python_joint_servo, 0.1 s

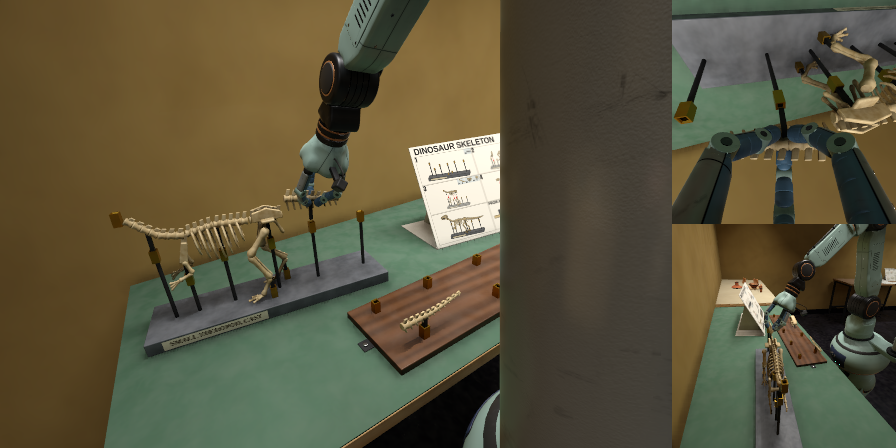R joints -5 1 124 13 18 -55, 476 64 212, 50 12 -86, 54 73 42, 13, tips 0 -13 146, 12 6 145, -15 9 146. Torso joints 284. Base. Camera -91 310 408, 82 -43 -39, -50 -86 -9
arm.servo_j([-0.095, 0.018, 2.158, 0.219, 0.306, -0.959])
arm.gripper.move(0.013)
arm.move_thumb(0.000, -0.013, 0.146)
arm.move_index(0.012, 0.006, 0.145)
arm.move_middle(-0.015, 0.009, 0.146)
torso.move(0.284)
base.move(0.000, 0.000, 0.000)

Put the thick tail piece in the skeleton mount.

arm.servo_j([-0.093, 0.026, 2.167, 0.247, 0.288, -0.984])
arm.gripper.move(0.000)
arm.move_thumb(0.000, -0.006, 0.143)
arm.move_index(0.005, 0.008, 0.143)
arm.move_middle(-0.002, -0.001, 0.139)
